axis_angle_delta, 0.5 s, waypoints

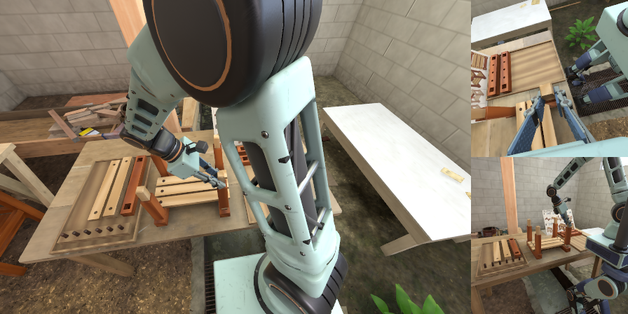R 333 131 963, 0 -56 -83, -100 0 1, 23. Base. Camera -3 123 1457, 65 -10 -75, -15 -99 0

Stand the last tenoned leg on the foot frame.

position: 0.0 0.0 -1.8; rotation: 0.29 -0.71 0.64 0.1; gripper: 0.0
base: 0.0 -0.1 0.0
